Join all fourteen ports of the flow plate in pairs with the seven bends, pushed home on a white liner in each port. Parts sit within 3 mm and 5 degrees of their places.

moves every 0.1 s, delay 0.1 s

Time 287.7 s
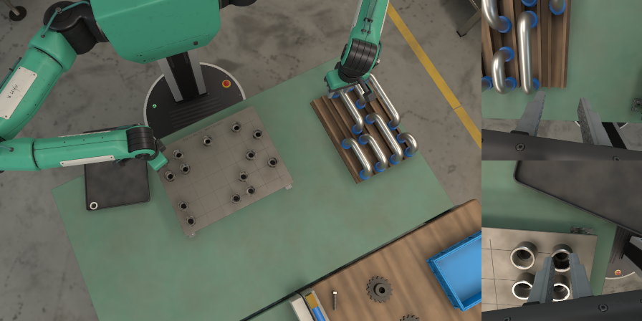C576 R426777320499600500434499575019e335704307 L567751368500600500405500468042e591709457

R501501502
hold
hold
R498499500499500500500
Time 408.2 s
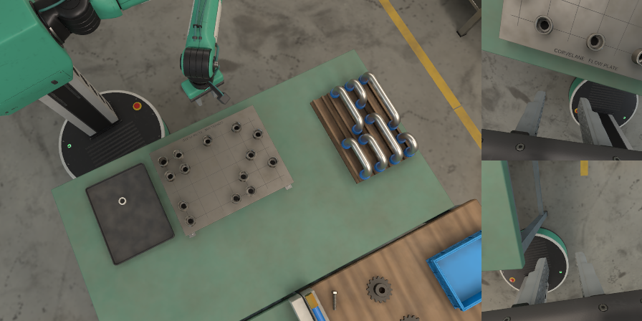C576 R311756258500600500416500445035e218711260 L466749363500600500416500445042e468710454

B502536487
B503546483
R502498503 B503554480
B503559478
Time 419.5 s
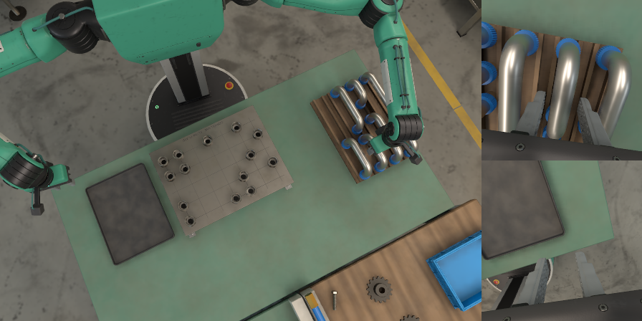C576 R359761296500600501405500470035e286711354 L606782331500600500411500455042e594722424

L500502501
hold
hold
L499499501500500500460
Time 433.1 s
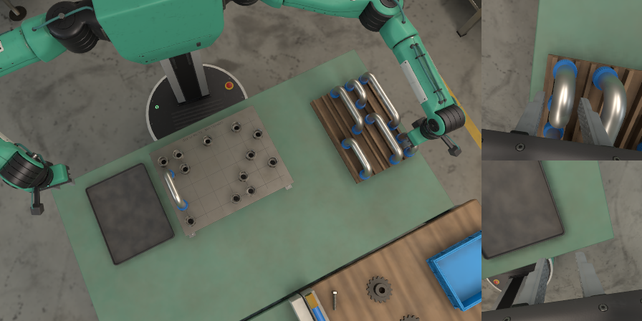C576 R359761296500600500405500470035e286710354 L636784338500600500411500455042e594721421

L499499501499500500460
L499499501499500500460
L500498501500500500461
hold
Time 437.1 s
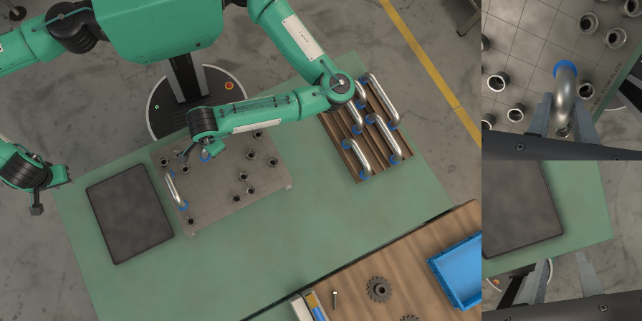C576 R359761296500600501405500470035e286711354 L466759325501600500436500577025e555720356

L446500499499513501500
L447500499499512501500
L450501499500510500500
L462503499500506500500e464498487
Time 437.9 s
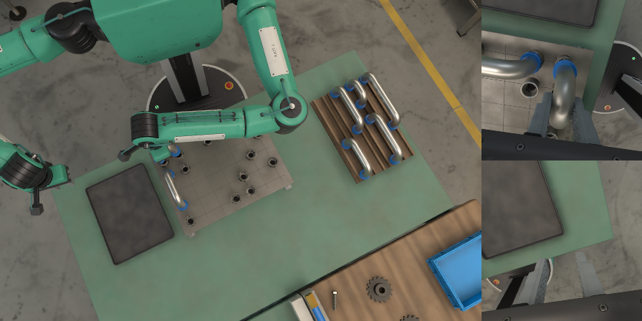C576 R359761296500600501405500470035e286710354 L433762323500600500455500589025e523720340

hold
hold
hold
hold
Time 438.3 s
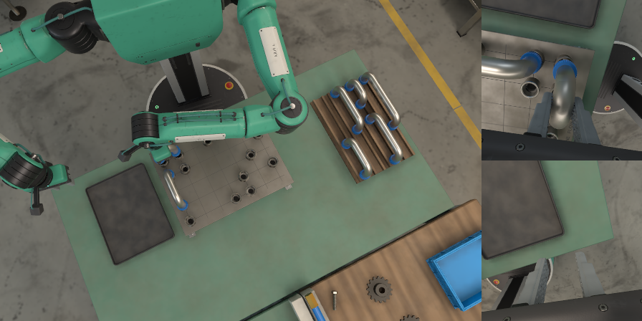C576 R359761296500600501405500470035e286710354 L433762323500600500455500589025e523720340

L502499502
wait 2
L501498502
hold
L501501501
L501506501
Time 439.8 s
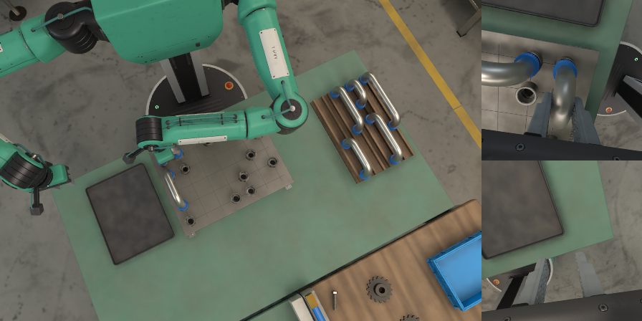C576 R359761296500600501405500470035e286710354 L434769323500600500455500589025e524724341

hold
L501504501
R501499501
L501502501500500500509
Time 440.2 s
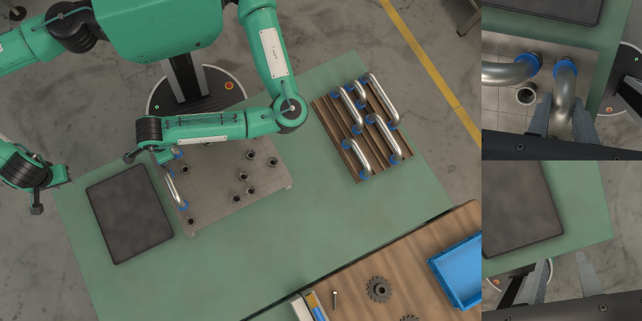C576 R359761296500600500405500470035e286710354 L434769323500600500455500589025e524724341

L501500501
L501499501500500500510
hold
hold
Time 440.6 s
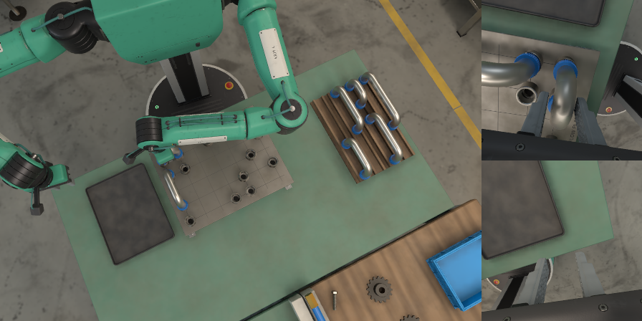C576 R359761296500600501405500470035e286711354 L434769323500600500455500589035e524725341

hold
L500494502
L500487501
L502477501
L505467502
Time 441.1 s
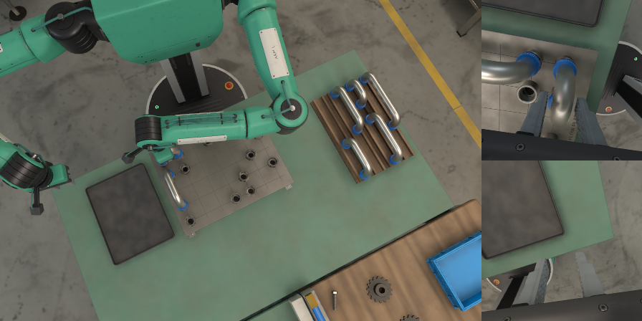C576 R359761296500600501405500470035e286710354 L434767323500600500455500589035e524723340

L514467504500498500500
L528479506500495500500e527477507
L542490508500491500507e542478514
L551496509500488500500e548490520
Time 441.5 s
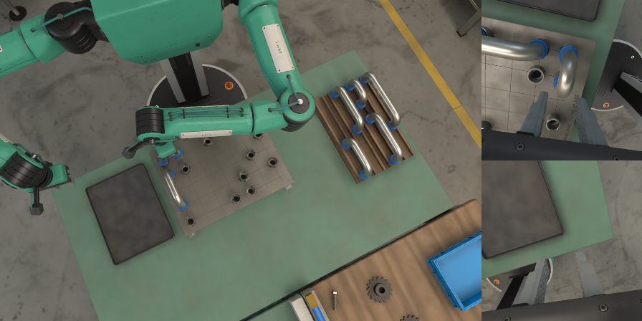C576 R359761296500600501405500470035e286711354 L440755324500600500452500588035e530715342

L554500510500486500500e548499524
L554502511500485500500
L553503510501486500500
L553504510501486500500
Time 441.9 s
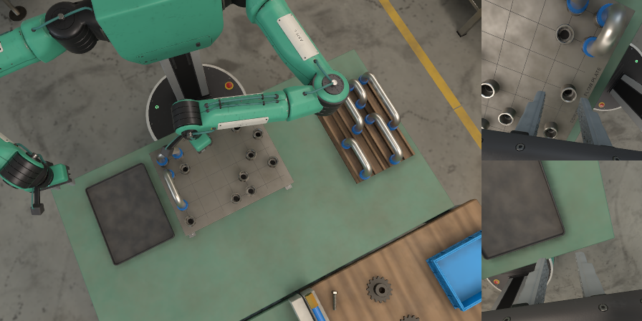C576 R359761296500600501405500470035e286711354 L463755328500600499435500576042e552713352

L554505510500486500500
L554505510500486499500
L554505511500485499500
L553504511500485500500e535500545
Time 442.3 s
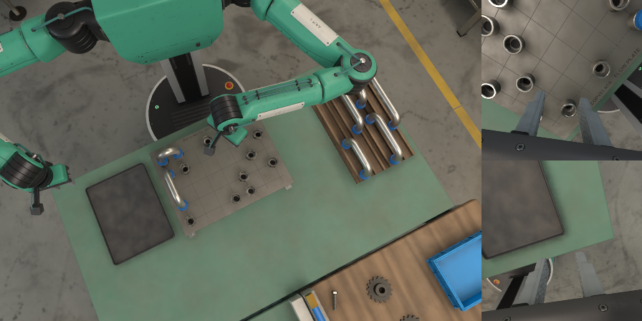C576 R359761296500600501405500470035e286710354 L486757332500600500420500561042e571715369

Re501498498 L553504510501486500500e531499545
L554505510501486499500e527500546
L554505510500486499500e524499547
L553505511500486500500
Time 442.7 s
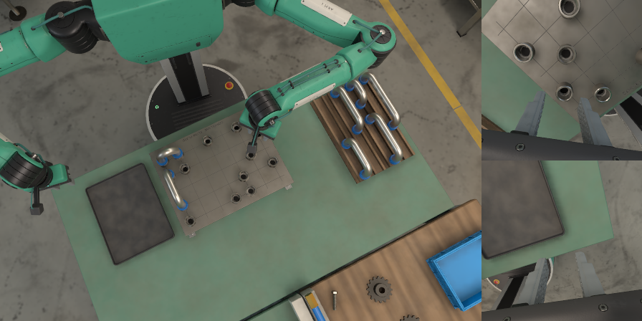C576 R359761296500600500405500470035e286710354 L510759337500600500409500541042e585715390

L553504510500486500500
L554504510500486499500
L554505510500485499500
L553505510500485500500
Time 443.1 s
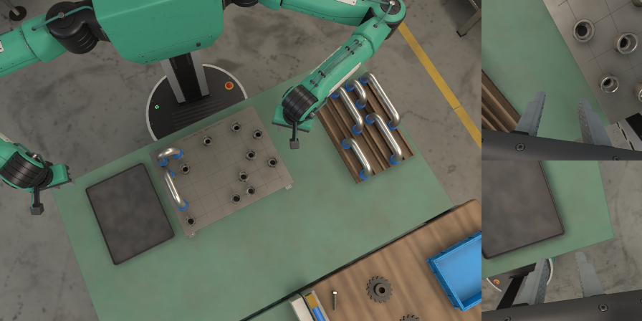C576 R359761296500600500405500470035e286710354 L533761341500600500402500521042e593715412

L553505510500486500500
L554505510500486499500e504495535
L554505510500486499500e502495531
L553504510500486499500e501497527
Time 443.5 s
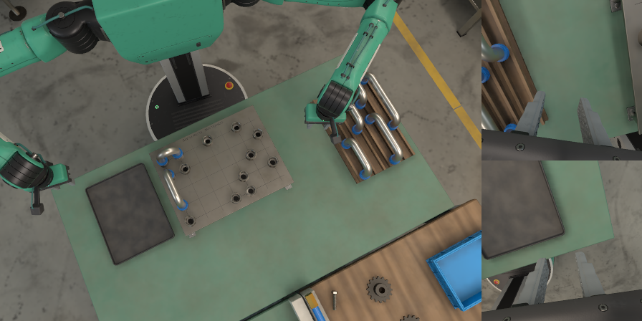C576 R359761296500600501405500470035e286710354 L557764346499600500400499499042e596714430

L553505511500486499500e500498524
L553504510500485499500e500497521
L553504510500485500500
L553504510500486500500
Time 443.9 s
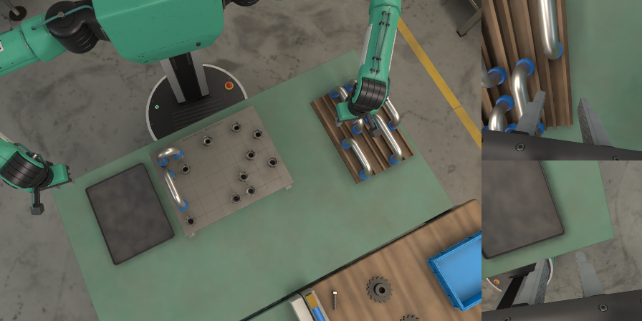C576 R359761296500600500405500470035e286710354 L580766350500600500403500477042e596713441

L552505510500487499500
L550506510499489499500
L541508508499492499500
L526509505500496499500
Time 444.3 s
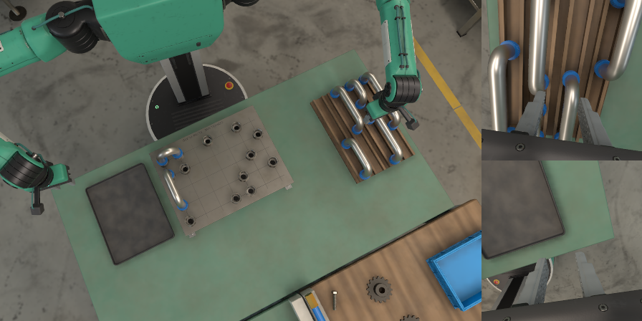C576 R359761296500600500405500470035e286710354 L603769354499600500409499458042e595712447

L513508503
hold
hold
hold
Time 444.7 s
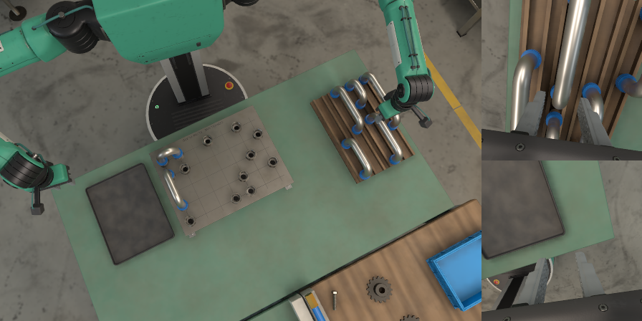C576 R359761296500600500405500470035e286710354 L611772356500600500411500455042e595713447

hold
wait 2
L498499500
hold
hold
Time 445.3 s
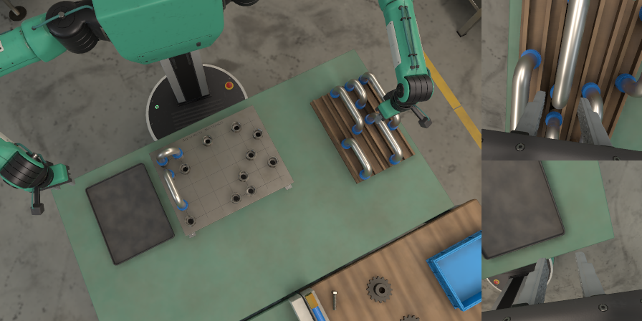C576 R359761296500600500405500470035e286710354 L611772356500600500411500455042e595713447

hold
L502504496
L506510489
L510517479
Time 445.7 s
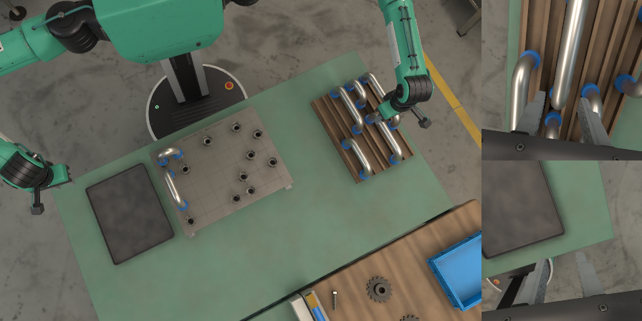C576 R359761296500600500405500470035e286710354 L611773355500600500411500455042e595713446

L513522474
L511520479
L506514488e500502482
L502507496e500499490
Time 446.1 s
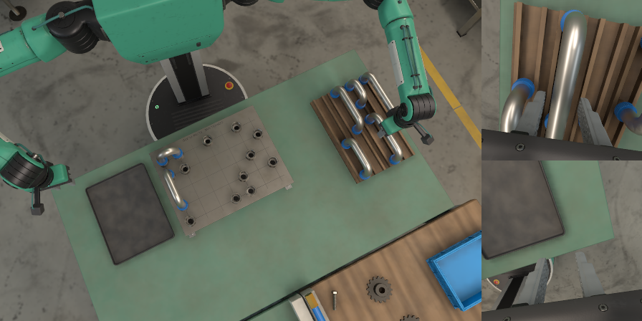C576 R359761296500600501405500470035e286710354 L616781345499600500411500455042e596717435

L500501499e500500495
Le500501497
L500500501
L500500501500500500460
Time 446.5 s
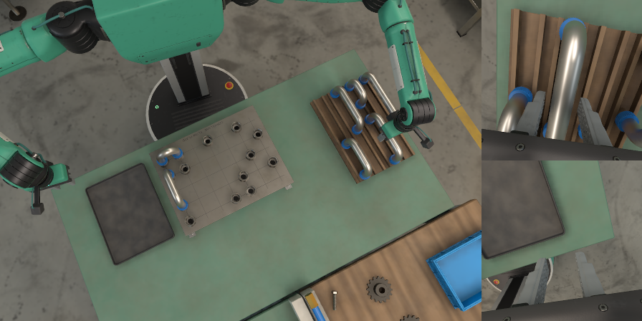C576 R359761296500600500405500470035e286710354 L617784344500600500411500455042e596717433

L500499501500500500460
L499499501500500500460
hold
L499497501
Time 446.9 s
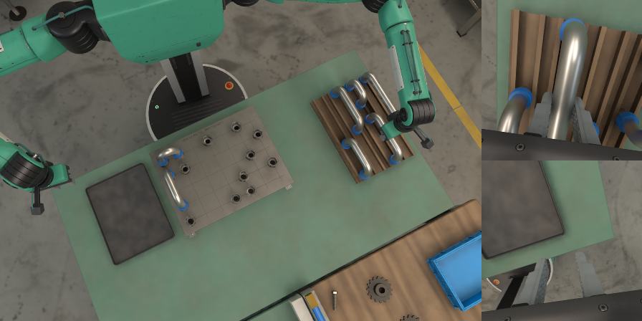C576 R359761296500600500405500470035e286710354 L617784344500600500411500455024e596717433

L499491501
L499480501
L497465499
L495453498
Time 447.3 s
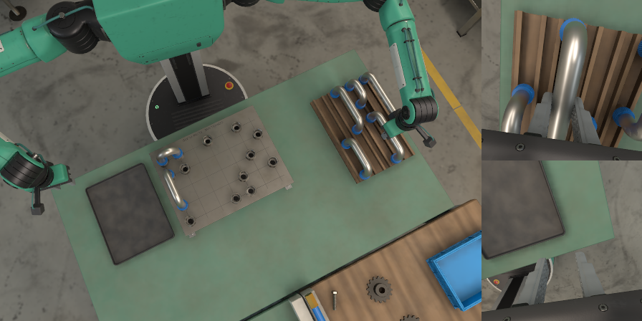C576 R359761296500600501405500470035e286710354 L617778344500600500411500455024e596716434

L491450497500501500500
L486454495500502500500
L475469490500506500500
L465484486500511500500
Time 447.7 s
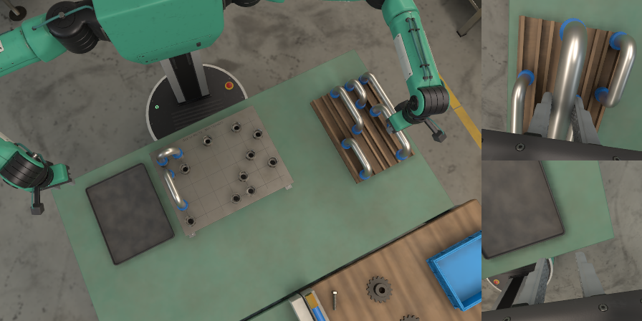C576 R359761296500600500405500470035e286710354 L612759341500600500410500457024e596713433

L456493482500514500500
L451496480500515500500e498499478
L449498480500516500500e498497478
L450499481500516501500
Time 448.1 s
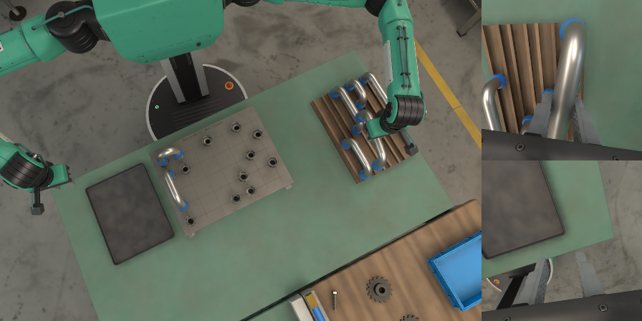C576 R359761296500600501405500470035e286710354 L592757333500600500402500478024e595712426

L450499481500516501500
L450498480499516500500
L450499480499516500500
L450499480500516501500
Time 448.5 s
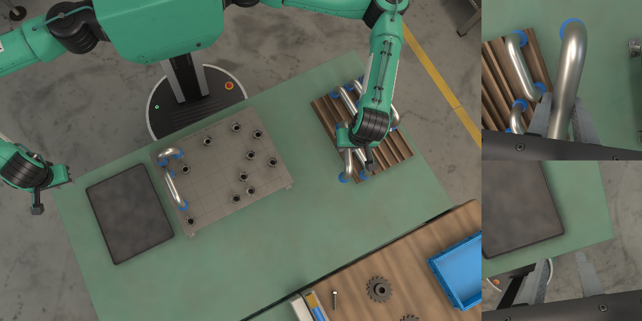C576 R359761296500600500405500470035e286710354 L571757324500600500400500502024e594713415

L449500480500516501500
L450500480500516500500e486501462
L450500481500516500500e485499463
L450500481500516500500e482499461
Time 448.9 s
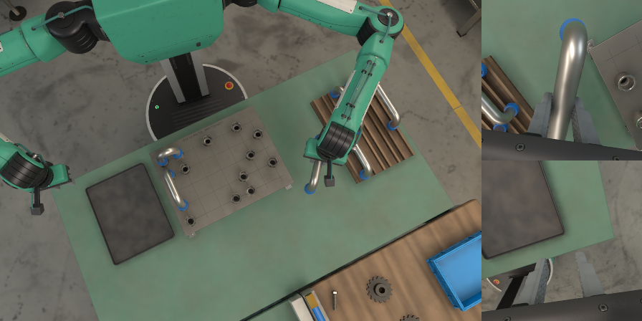C576 R359761296500600501405500470035e286710354 L549757314500600500404500527024e589714399

L450500481500516500500e479502460
L450499480499516500500e477503461
L451500480499516501500e476501463
L451500481500516501500
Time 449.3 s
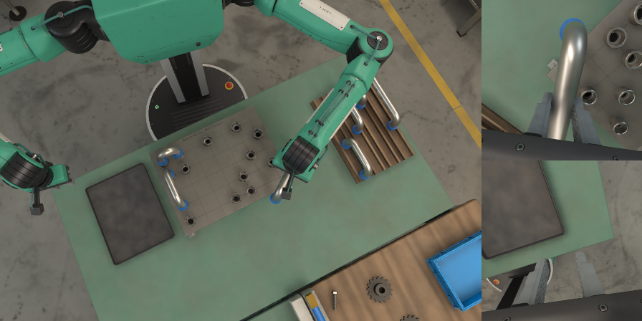C576 R359761296500600501405500470035e286709354 L527758304500600500413500550024e580714382

L451499481500516500500
L451499480499515500500
L451500480499515500500
L451500481499516500500e463499467
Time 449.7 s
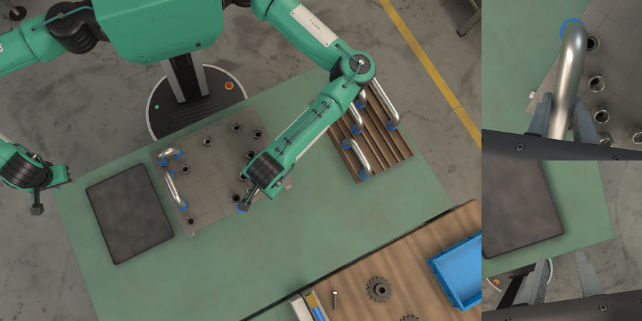C576 R359761296500600501405500470035e286710354 L505759295500600500428500569024e568715366

L451499481499516500500e462496469
L451499481499516501500e459497470
L452501482500515501500e458499473
L456500483500512500500
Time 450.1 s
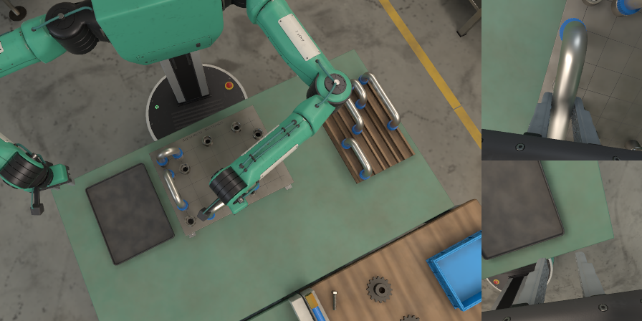C576 R359761296500600500405500470035e286711354 L483759285500600500447500585024e551714352

L468503488499507500500
L480503493499503501500
L492502498
hold
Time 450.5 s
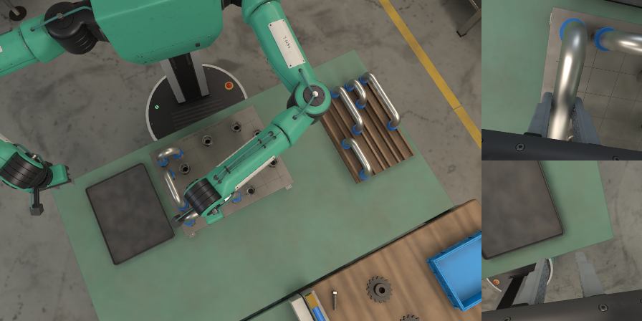C576 R359761296500600501405500470035e286710354 L470761280500600500455499589024e538714345

hold
hold
hold
hold
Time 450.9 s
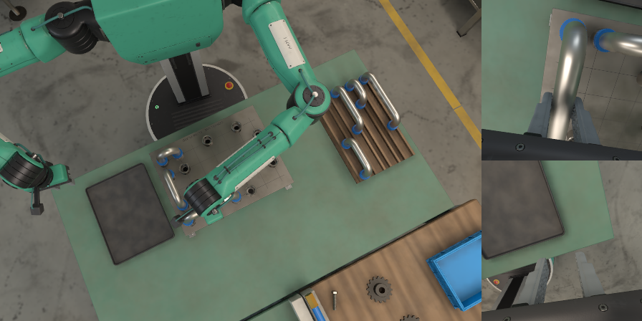C576 R359761296500600501405500470035e286710354 L471761280499600500455500589024e537714345

hold
L502498502
hold
hold
hold
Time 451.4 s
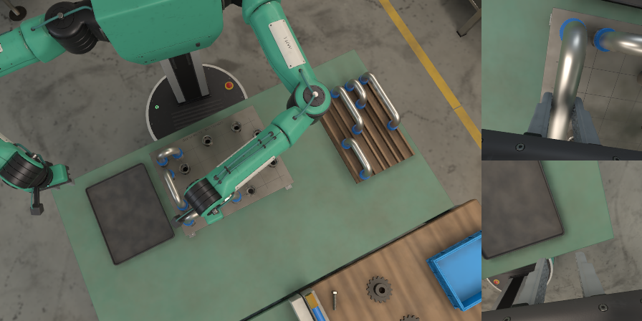C576 R359761296500600501405500470035e286710354 L471761280499600500455500589024e537714345

L501503502
L501508503
L501510502
L501509501
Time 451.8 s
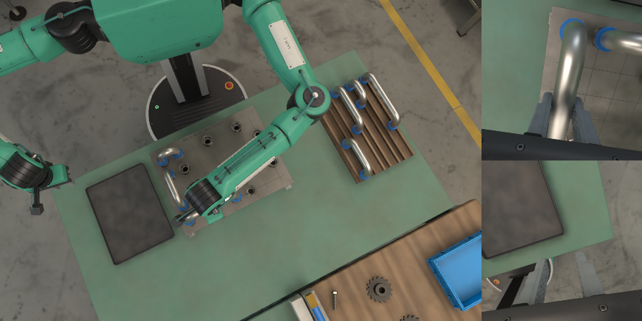C576 R359761296500600501405500470035e286710354 L471764280500600500455500589024e538716345

L500508502
L501510502
L501508502
L501505502
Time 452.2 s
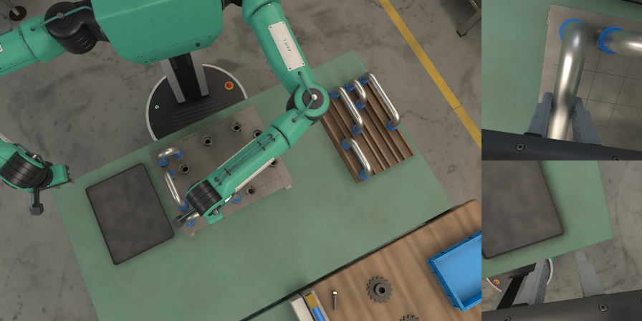C576 R359761296500600501405500470035e286710354 L471769280499600500455499589024e538718345

L501504502
hold
hold
L502501501
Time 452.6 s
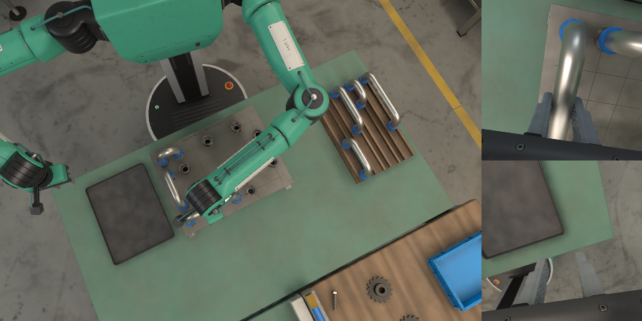C576 R359761296500600500405500470035e286710354 L471769280500600500455500589024e537719345

L502499501500500500511
hold
hold
L500498502
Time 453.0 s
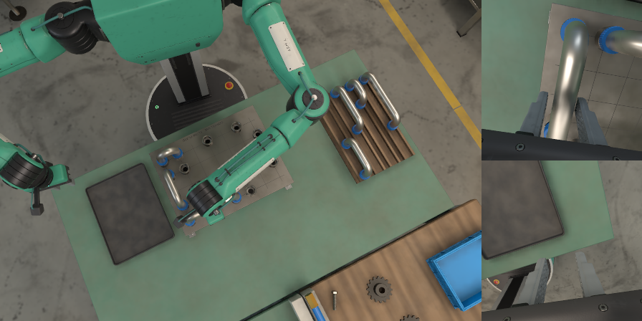C576 R359761296500600501405500470035e286710354 L471769280500600500455500589035e538719345

L500497502
L500491502
L501482502
L504472503
